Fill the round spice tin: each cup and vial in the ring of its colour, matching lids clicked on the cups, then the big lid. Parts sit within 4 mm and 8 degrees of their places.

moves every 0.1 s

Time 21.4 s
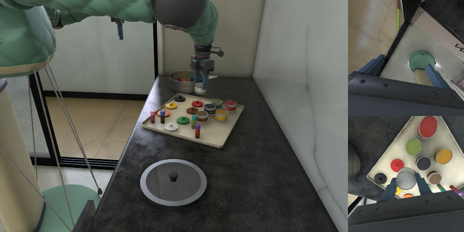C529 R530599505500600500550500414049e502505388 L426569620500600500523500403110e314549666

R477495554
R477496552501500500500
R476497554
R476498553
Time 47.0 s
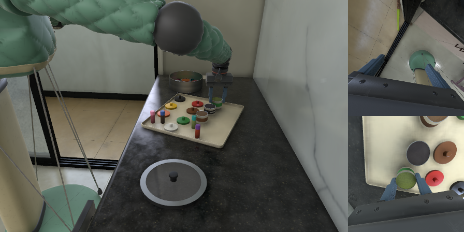C529 R551616503500600500400500500048e501519393 L426569619500600500524500403110e314549666

R488468526
R483471539
R480477548
R479482552e508496546
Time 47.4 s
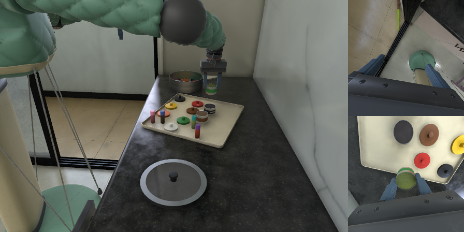C529 R545605518500600500400500500048e504516403 L426569620500600500524500403110e314549666

R478485553
R477487554
R477490553
R478491552
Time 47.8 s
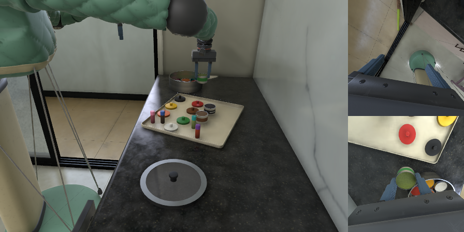C529 R536600541500600500400500500048e506514421 L426569620500600500524500403110e314549666

R477493554
R477495554
R477497555
R477498555
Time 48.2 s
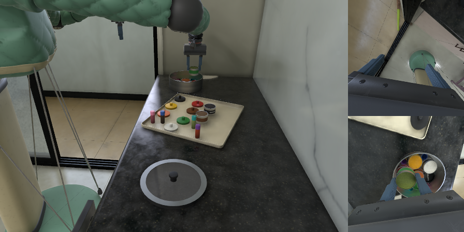C529 R528599564500600500400500500048e505516442 L426569620500600500524500403110e314549666

R478500550
R480502545
R485505534
R491506520
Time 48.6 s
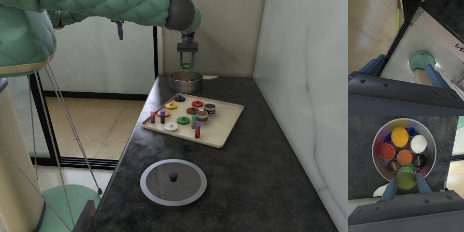C529 R520600584500600500400500500048e502518460 L426569620500600500524500403110e314549666

R496505509
hold
hold
hold
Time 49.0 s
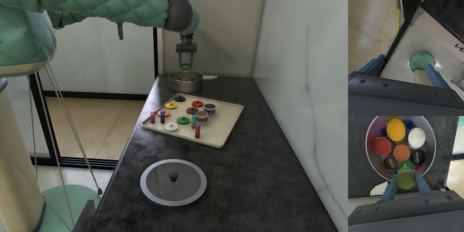C529 R519602586500600500400500500048e501519463 L426569619500600500524500403110e315549666

hold
R499503499
R499510499
R499521499
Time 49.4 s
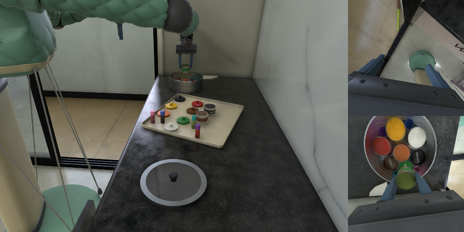C529 R519604587500600500400500500048e500520464 L426569620500600500524500403110e314549666

R499528500
R499529500
R499525499
R499518498
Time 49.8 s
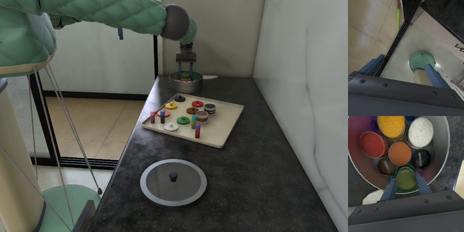C529 R519616587500600500400500500048e498527466 L426569620500600500524500403110e314549666

R499511498
hold
R499500499
hold
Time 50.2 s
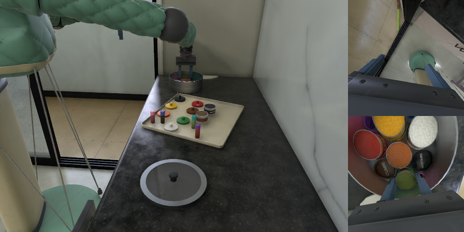C529 R519619587500600500400500500048e498529466 L426569619500600500524500403110e314549666

hold
R499499499500500500510
R499498499500500500505
hold
R499497499
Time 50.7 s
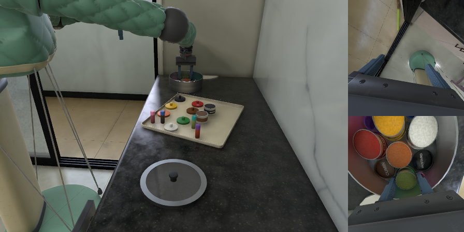C529 R519620587500600500400500500053e498529466 L426569620500600500524500403110e315549666

R499492498
R499485498
R500477498
R500471498
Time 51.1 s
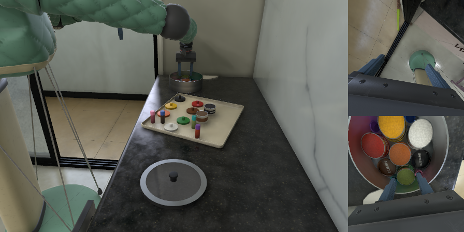C529 R519613587500600500400500500053e499526465 L426569620500600500524500403110e314549666

R501473491
R503478482500498500512
R507484467500495500500
R511486454500492500500
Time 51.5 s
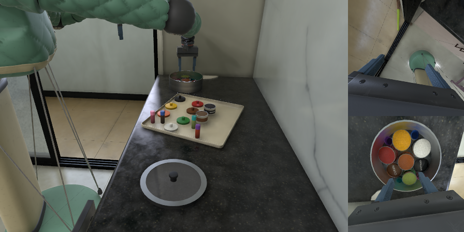C529 R521605580500600500400500496065e502520457 L426569620500600500523500403110e315549666

R512491446500489500500
R512493443500488500500e508493454
R512494442500487500500e506493453
R512495443500487500500e504494454
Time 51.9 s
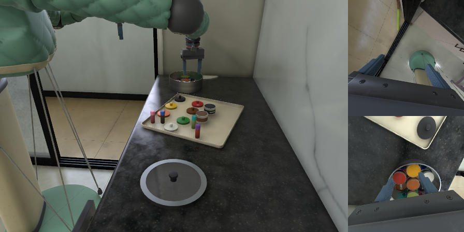C529 R526603557501600500402501480065e506516435 L426568619500600500524500403110e314549666

R513497443499488501500e502495456
R513498442499488501500
R512499443500487500500
R513500441500487500500
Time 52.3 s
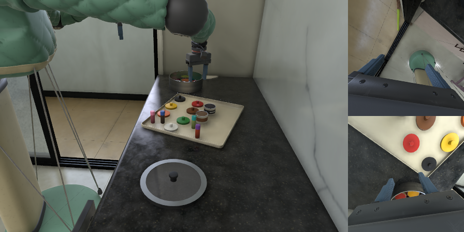C529 R532602530501600500409501460065e506513413 L426569620500600500524500403110e314549666

R513501443500488500500
R513501444500488500500
R513503442500487500500
R513504444499488500500e491496463
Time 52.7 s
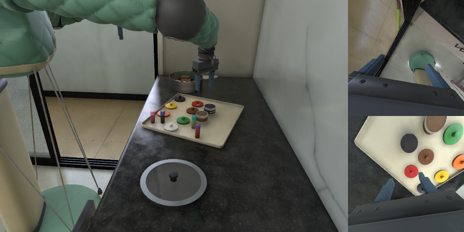C529 R536603510501600501416501446065e502512392 L426568619500600500524500403110e314549666

R511507448499490500500e491497468
R510508456500493500500
R506513469500496500500
R503516483
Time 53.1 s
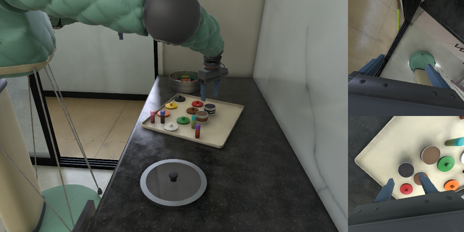C529 R540609491500600500423500437065e498511379 L426568619500600500524500403110e314549666

R501516494
R500514497
R499508499
hold
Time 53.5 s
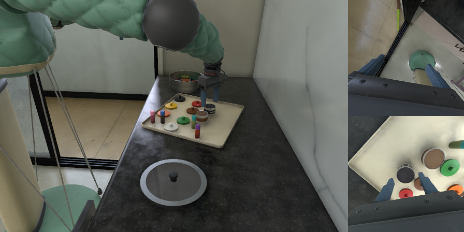C529 R541614490500600500423500437065e497514379 L426569620500600500524500403110e314549666

hold
hold
R499504499
R499510499
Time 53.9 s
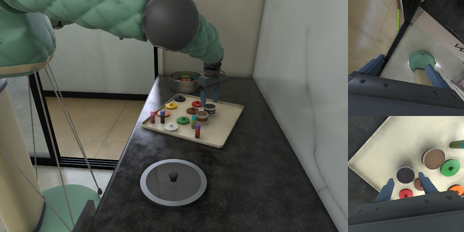C529 R541614490501600500422500437065e497514379 L426568619500600500523500403110e314549666

R499514499
R499512500
R499507499
hold
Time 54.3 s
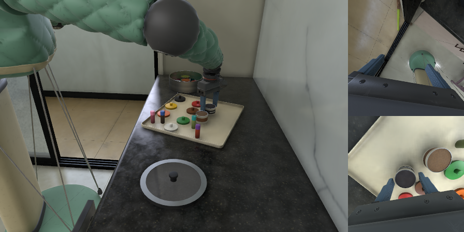C529 R540620490500600500422500437065e497517381 L426569620500600500524500403110e314549666

hold
hold
R500499499500500500476
hold
hold
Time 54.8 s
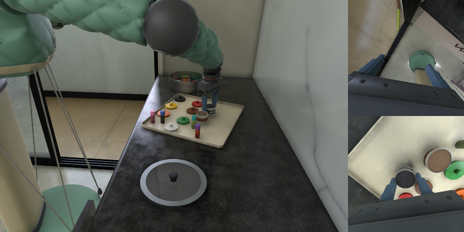C529 R541619490500600500422500437049e497517381 L426569619500600500524500403110e314549666

hold
R499498499
R499493499
R498487501501500500490
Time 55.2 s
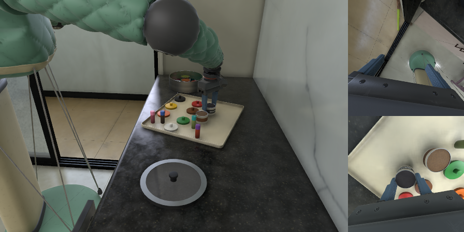C529 R541618490500600500422500437049e497517380 L426569620500600500524500403110e314549666

R496478507501499500500
R492472515
R487470529500497500500e510489524
R482474541500495500500e513491536
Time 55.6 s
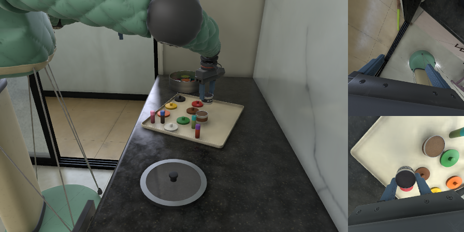C529 R537608499500600501425501434048e499513383 L426568619500600500524500403110e314549666

R479479549499493500500
R479483550500493500500
R479486550501493500500
R478488550501493501500
